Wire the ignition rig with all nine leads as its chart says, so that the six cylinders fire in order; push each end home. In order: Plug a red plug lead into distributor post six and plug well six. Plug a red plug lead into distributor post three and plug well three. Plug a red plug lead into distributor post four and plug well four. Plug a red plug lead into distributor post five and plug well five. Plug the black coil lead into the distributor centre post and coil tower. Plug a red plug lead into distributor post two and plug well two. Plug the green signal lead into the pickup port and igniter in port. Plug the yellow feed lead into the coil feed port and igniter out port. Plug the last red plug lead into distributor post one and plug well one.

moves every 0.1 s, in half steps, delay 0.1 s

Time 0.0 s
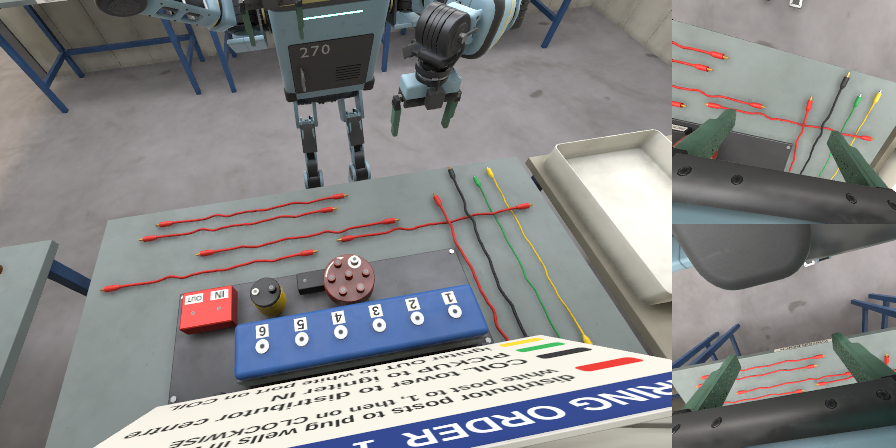C558 R459605449499600500598501518110e385564437 L543628393500600501598500518110e592588449

hold
B501499500
B503495500
B506489499
B510484499
B513480499
B515476499
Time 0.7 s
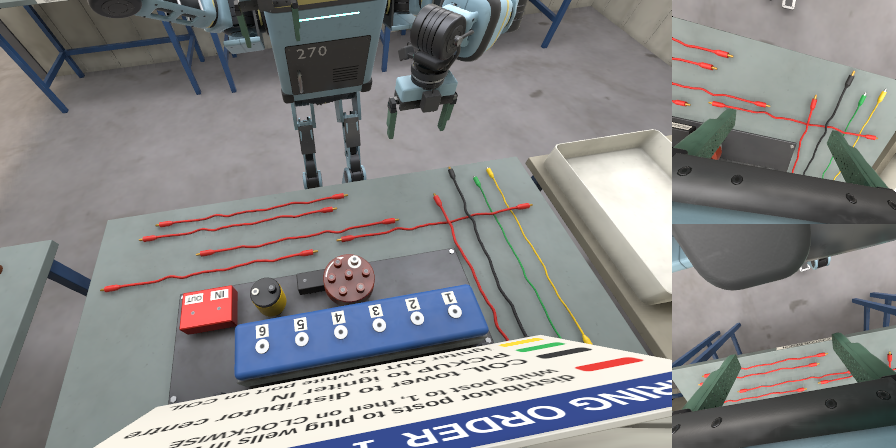C558 R454604446499600500598501518110e379564432 L539628389500600501598500518110e587588444

B517472499
B519469498
B521466498
B522465498
B522464498
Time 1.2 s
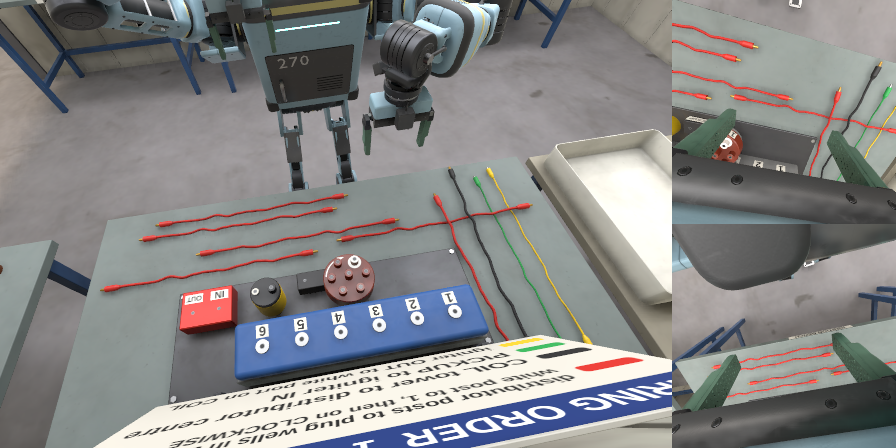C558 R439604433499600500598501518110e363564419 L523628375500600501598500518110e571588429

B522464498
B522464499
B521465499
B520468498
B518471498
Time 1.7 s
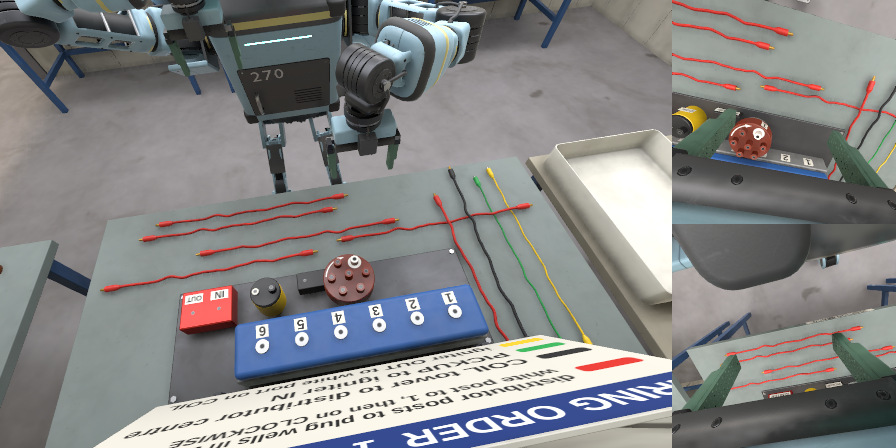C558 R421605417499600500599500517110e345564404 L505628359500600501599500517110e553588414

B516474498
B514477499
B511482499
B508487500
B505492500
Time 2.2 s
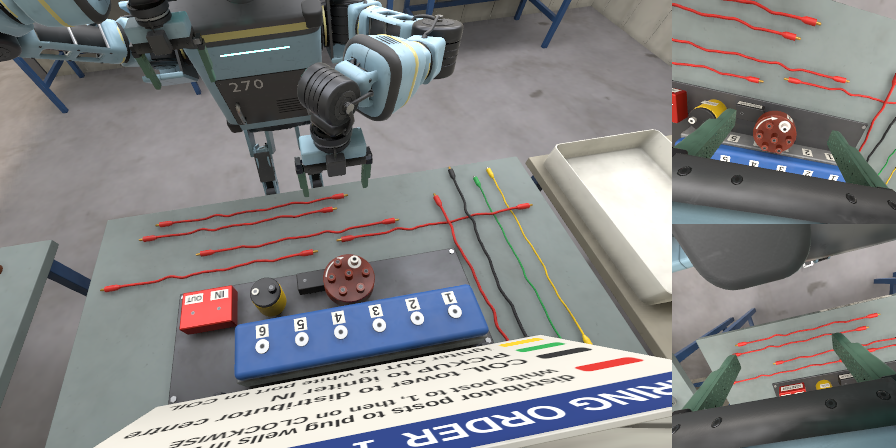C558 R409605407500600500599500516110e335564396 L493628349500600501599500516110e543588404

hold
hold
hold
hold
L498500496498502501500
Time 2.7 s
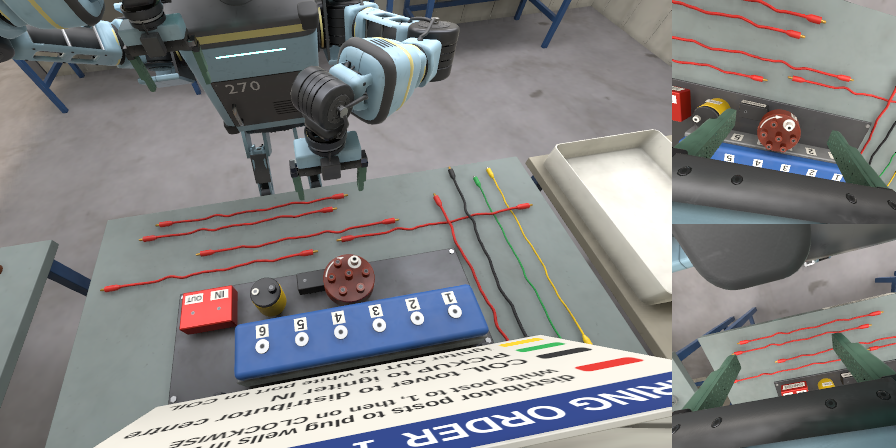C558 R409604407499600500599501517110e334564395 L492628349500600501599500516110e542588404

L497500493496504502500
L495498489492506501500
L491498484488508503500e504496505
L489496481485510505500e504490505
L487494475480514505500e508492507
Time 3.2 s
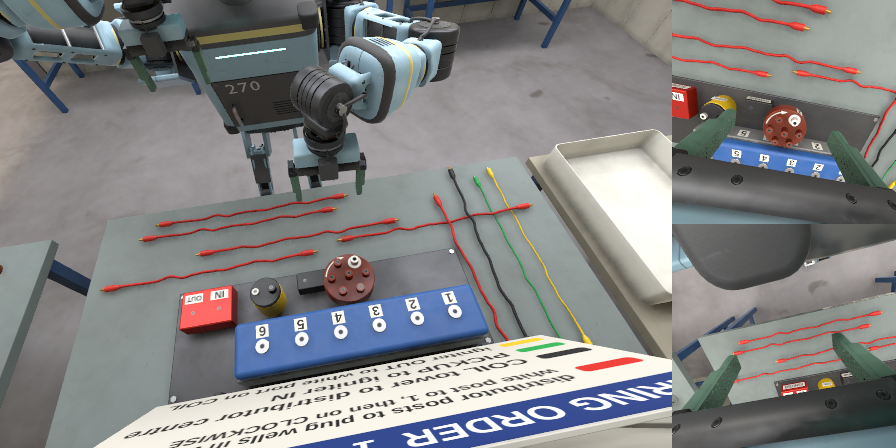C558 R409604407499600500599501517110e334564395 L491628345498600493599503511110e543588404

L485494472476518504500e510496507
L482490469474520505500e510494508
L479486468471522504500e511492510
L474476466467526504500e512488512
L471476465465530505500e511490510
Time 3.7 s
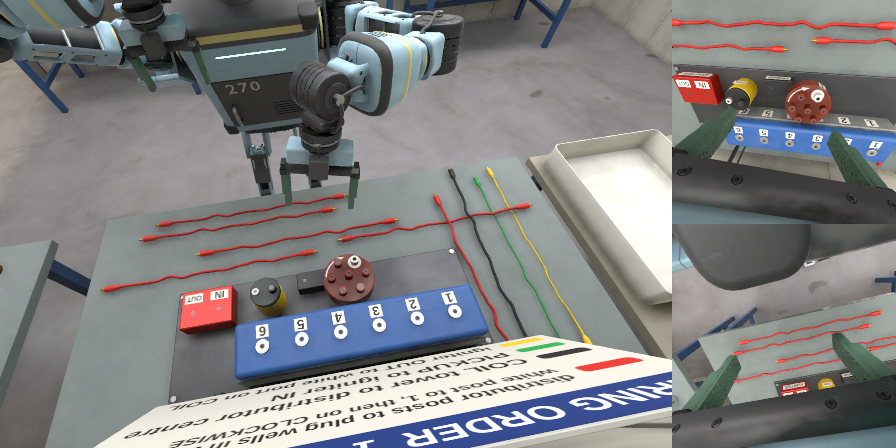C558 R409604407499600500599501517110e334564395 L485625337490595470599508491110e545585406

L469472466462532504500e515492513
L464460468457536502500e512488512
L460458465452536500500e512490512
L458456460448534497500e508496507
L452446462443536495500e508496507
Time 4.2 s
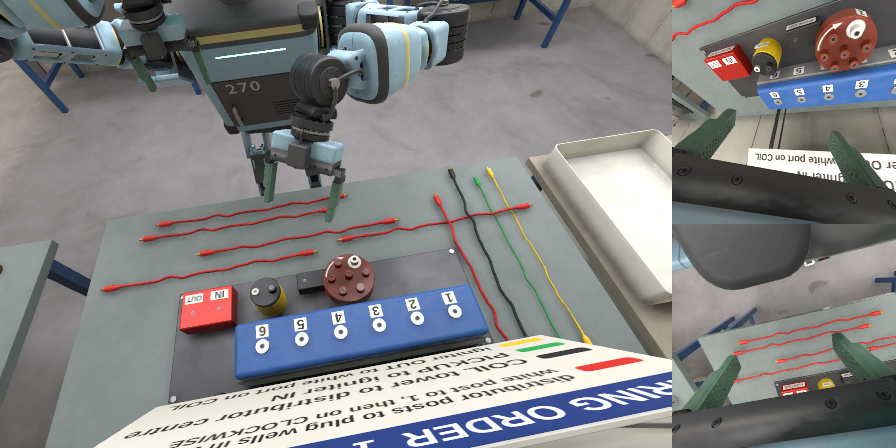C558 R409605407499600500599501517110e334564395 L476615327474576441591498458110e548583409

L445444474440540494500e504496505
L438444488441544491500e507498506
L432436504439548490500e504498505
L427442522439550490500e508496507
L424440541438552488500e503494507
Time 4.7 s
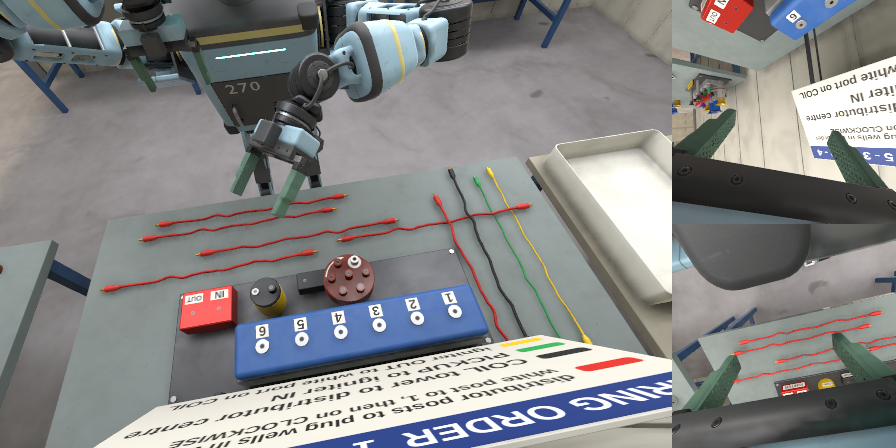C558 R409604407499600500599501517110e334564395 L459599324449539424566461436110e549581411

L421454559441556485500e507496506
L423462578441558485500e507496506
L426472595443560486500
L434490591450556485500
L443510578456548485500
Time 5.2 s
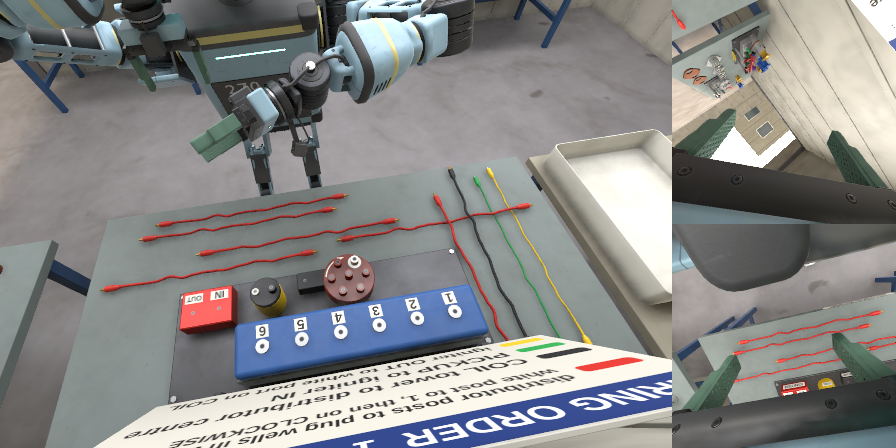C558 R409604407499600500599501517110e334565395 L438588344415510448524419446110e550580412

L450526573462544484500
L500500500500500500500
hold
hold
hold
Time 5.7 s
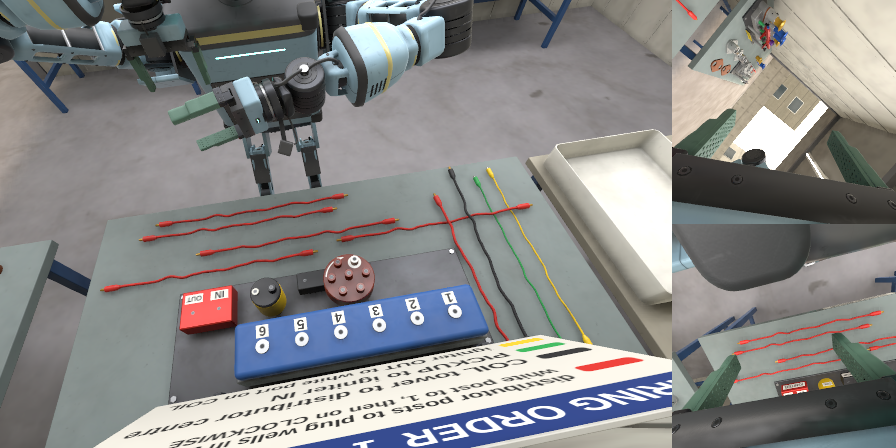C558 R409604407499600500599501517110e334565395 L434590350410508458513412454110e550581411

hold
R498502496500502500460 L496502502500502500460
R491512484500510500460 L489512520491512495460
R480522470498520501460 L482522539481522491460
R475526463498524501460 L477528547478526490460
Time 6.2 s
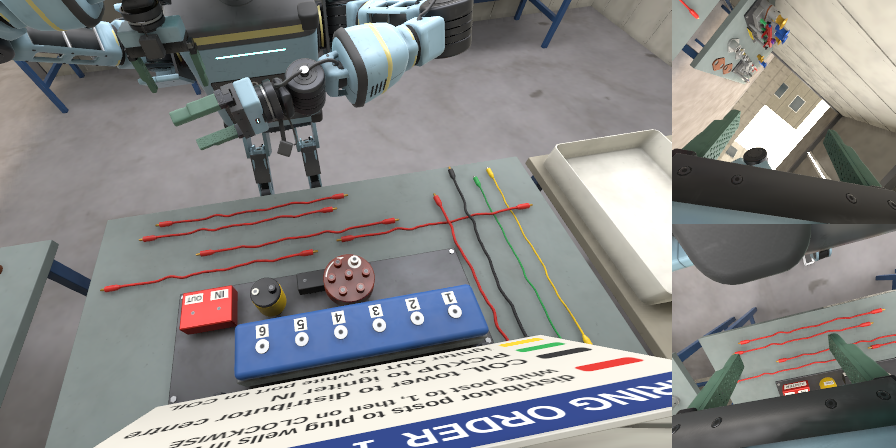C558 R407606405499600500599501511087e332567396 L432591353407509463508410457086e549581411

R477526462498524501460 L478530549480528489460
R479528463498524501460 L481532550479528487460
R483528466496522502471 L485534550479528487472
R485530467496522502500 L489538553479528487500
R486530469496524502500e487510506 L491542552481528487500
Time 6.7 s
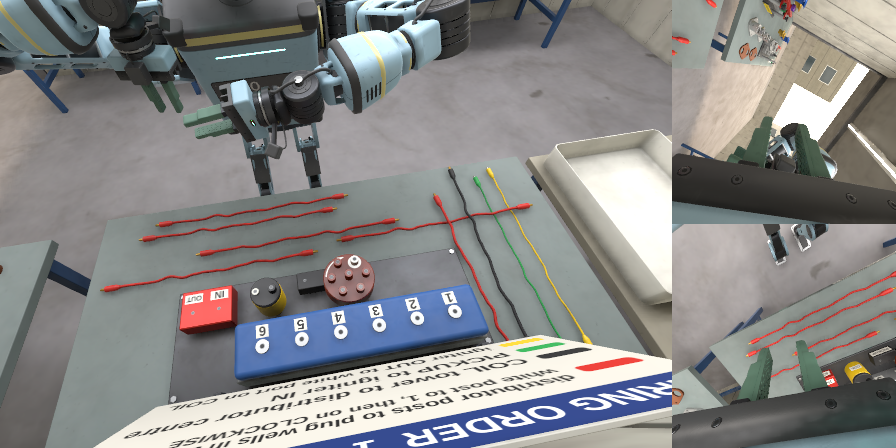C558 R401614395498600498599502489022e326573396 L427600367402514486490403477022e548580410

R484530470497524503500 L495546553483530486500
R485528472497522503500 L497546552483530486500
R486530473498522501500 L501548550483530486500
R486532473498522501500 L505550550484530483500
R484532474497522503500 L511552548484528483500
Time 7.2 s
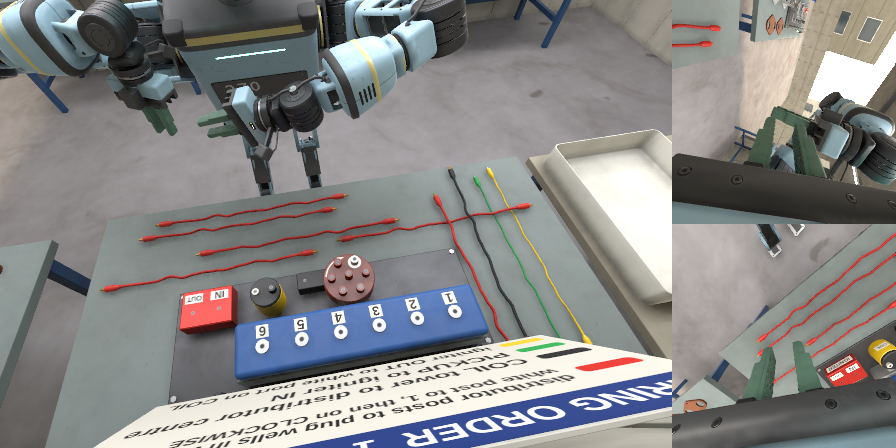C558 R397622387495600497594503467022e323577397 L426613381404526510474404499022e545577409

R485532476497522503500 L514554546484528483500
R486532478497522503500 L518556545486528482500e480484496
R486532478495520504500 L519556542486530482500e481478497
R484534479495520504500 L522556540486530482500
R483534481497520503500 L528556538485528481500
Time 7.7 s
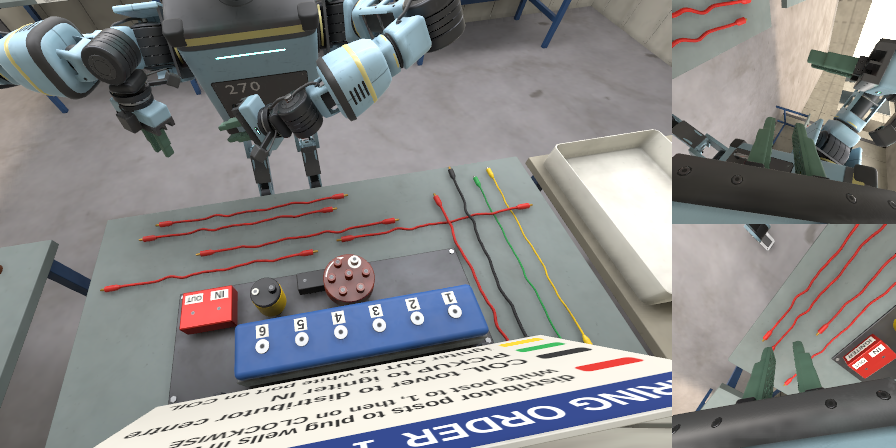C558 R393632381491599495586505449022e322582396 L431628394415544530462410523022e540573408

R483534481497522503500 L533556534485528481500
R484534483495522504500 L534556533487528480500
R484534483495520504500e498506501 L537556529487526480500
R483534486498520505500 L540554526486526478500
R481534487496520506500 L543554522486528478500e468476497
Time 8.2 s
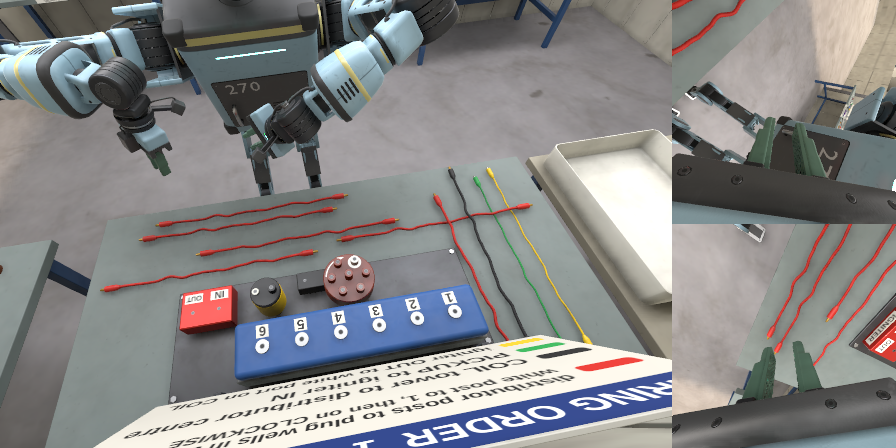C558 R388641376486599495573507432022e321585396 L440643403435563542455423545022e535569408

R481534487495520504500 L545552517486528478500
R482536488495518504500 L548552514488526477500
R481536491496518506500 L549550511488524477500e476490495
R481534491496520506500 L552546508485524476500e487500495
R481534491495520504500 L554544502485526476500e490504493
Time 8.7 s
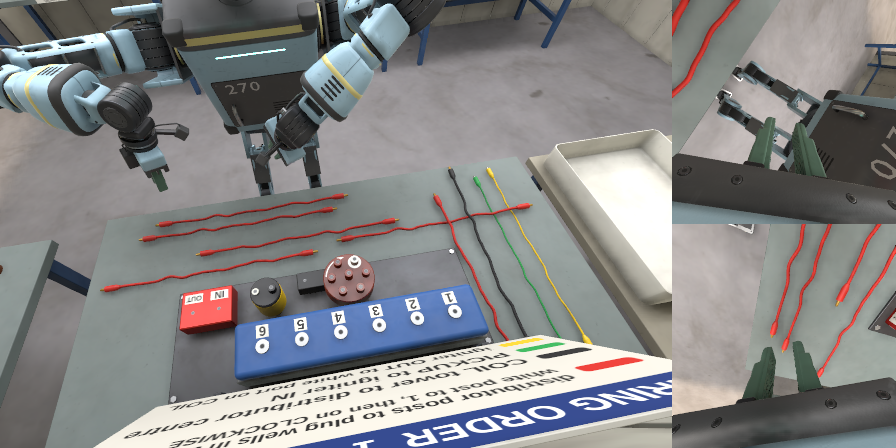C558 R383651373479598494559508420022e320589396 L453657407461580546454440566022e529566407

R480534494494518505500 L555542500487524475500e494510492
R479534496494518507500 L553540496485524476500e500516491
R479534496494518507500 L554536493485524476500e499514492
R479536496494518507500 L556532488484524474500e499514492
R478534499494518507500 L554530484484522474500e499514492
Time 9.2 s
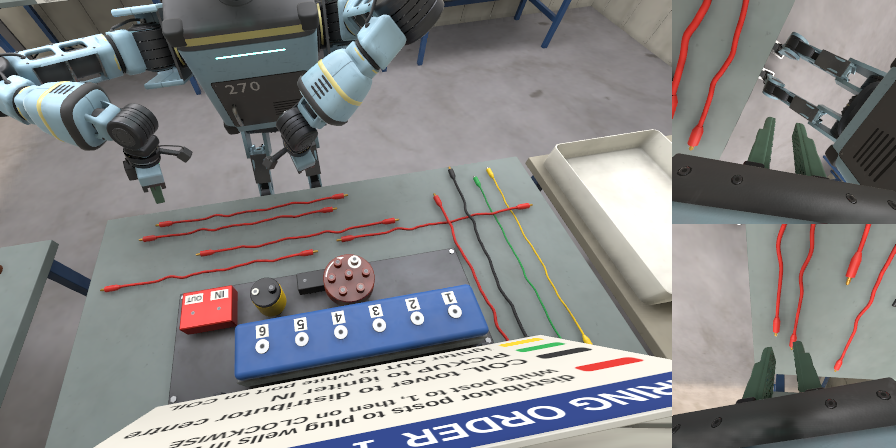C558 R377660372473596493543506410022e319593395 L468668406491591539461460583022e529569405

R476534500494518507500 L554526483484522474500e499514492
R477534502494516507500 L555522480484522474500e503518492
R477534502494516507500 L553520476484520474500e505522491
R476534504494518507500 L551516473481520473500e505522491
R475532503494518507500 L550512469481520473500e505524491
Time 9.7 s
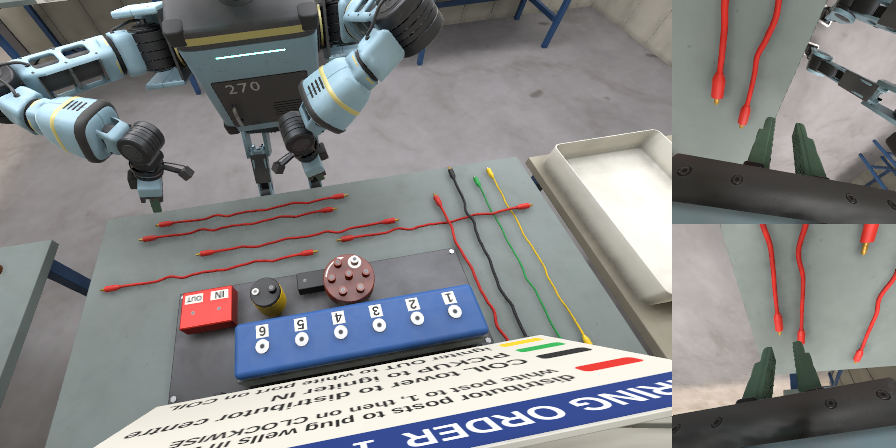C558 R371670372465594494528504404022e318597396 L483675400520595524472482594022e530575402

R474534505494516507500 L548510470482518475500e501518493
R476532506494514507500 L544508471483518477500e499514494
R486516504495508504500 L526500480488512483500e498506495
L508500494
R500500500 L502500499
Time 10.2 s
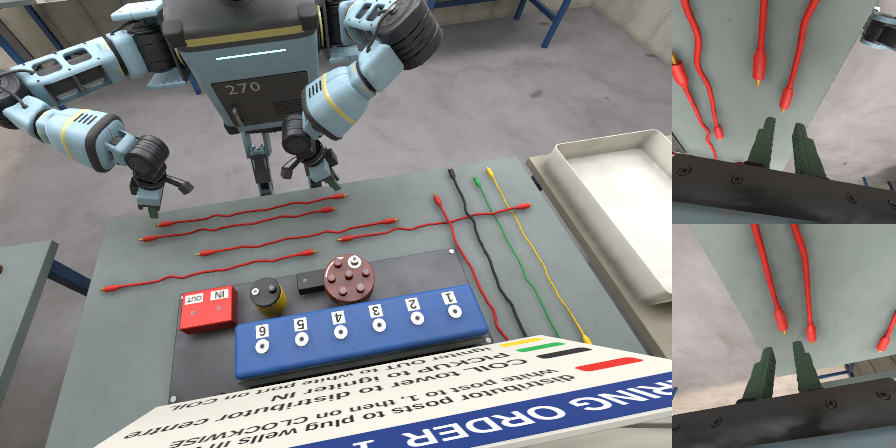C558 R365677373460591494516500401022e317600396 L493677394540591506484500599022e530578401

R500502500500500500500
hold
hold
R502514499498500514500 L500514500502500486500
R502528499495500528500 L500528500505500472500e446540467
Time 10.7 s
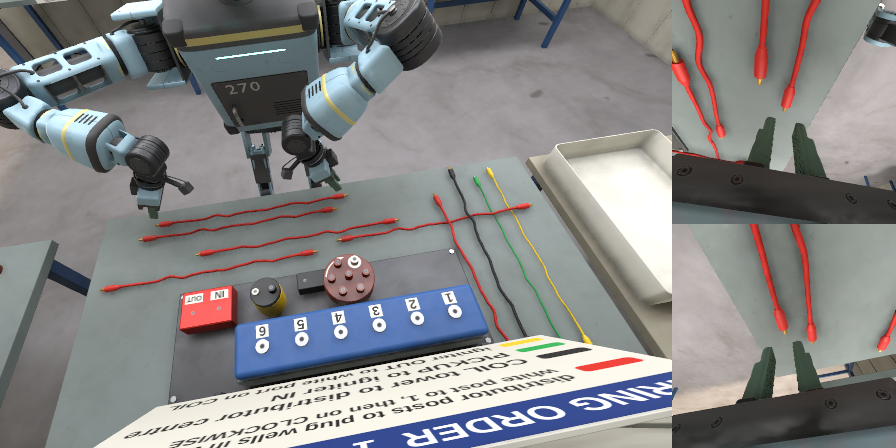C558 R365678373456589493516500401022e319600394 L494678394544589507484500599022e527579400

R501534497493500534500 L500534500505500467500e445558465
R501530497492500532500 L502532499506498469500e441556472
R502528499493498529500 L500530500505500472500e448554477
R500530500496498526500 L499530503504500474500e461560482
R500526500498500516500 L499526503502500484500e478546490
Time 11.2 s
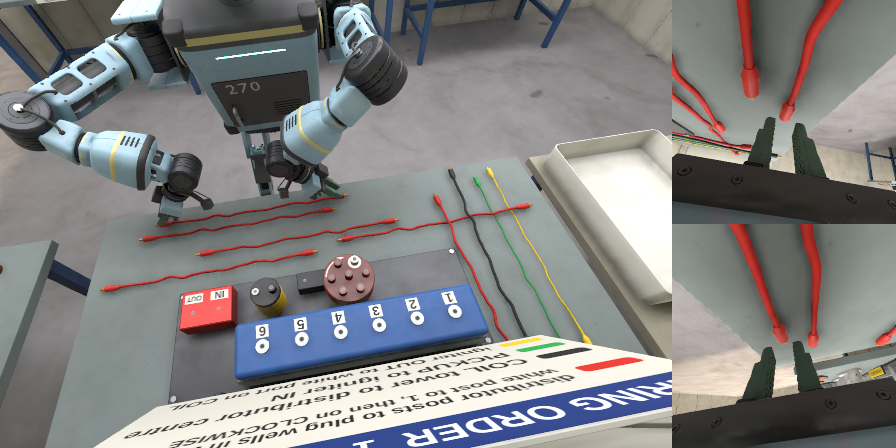C558 R365687373432573488517500401022e336607381 L494687394567573511484500599022e513595392

R502522499 L500522500
R500522500 L500522500
R498522501500500500500 L500520500500500500500
R500512500 L500512500
L500512500
